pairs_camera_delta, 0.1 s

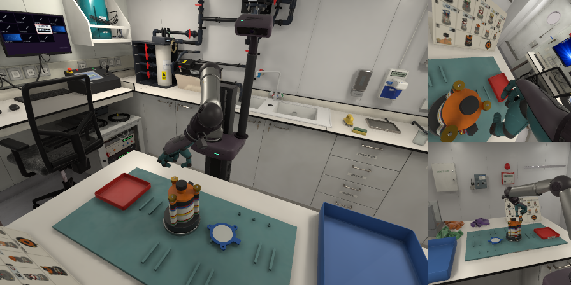R -136 90 741, -6 81 58, -100 -1 -9, 21, tips 16 22 107, 17 72 108, 6 44 74, -10 40 66, -21 39 59. Base. Camera 661, 6 -88 -47

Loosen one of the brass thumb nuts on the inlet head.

position x=-5 y=+26 z=+15 rotation rx=+10.4 ry=+11.9 rz=+6.4 grip=-1 thumb thumb_x=+0 thumb_y=+0 thumb_z=+0 index index_x=-1 index_y=+0 index_z=+1 middle middle_x=+0 middle_y=+0 middle_z=-1 ring ring_x=+0 ring_y=+0 ring_z=+0 little little_x=+0 little_y=+0 little_z=+0
